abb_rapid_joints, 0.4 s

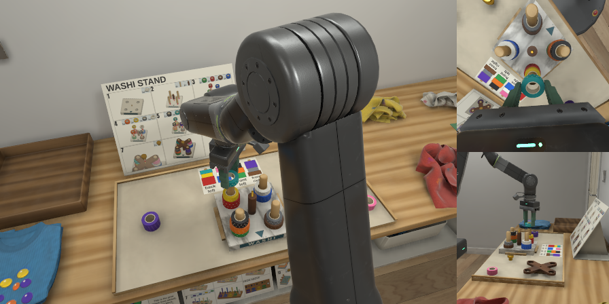R joints -14 34 86 0 60 -36, 550 56 149, 0 0 -100, -76 65 0, 47. Torso joints 428. Base. Camera 19 176 741, 72 -16 -68, -25 -97 -3
MoveAbsJ [-14.1,33.9,85.6,0.0,60.4,-35.6], vmax, fine, tool0;
g_MoveTo 47.0;
Set_torso [428.3];
Set_base [0.0,0.0,0.0];

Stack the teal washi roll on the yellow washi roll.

MoveAbsJ [-14.0,37.0,87.5,0.0,55.4,-36.2], vmax, fine, tool0;
g_MoveTo 40.9;
Set_base [0.0,0.1,0.0];
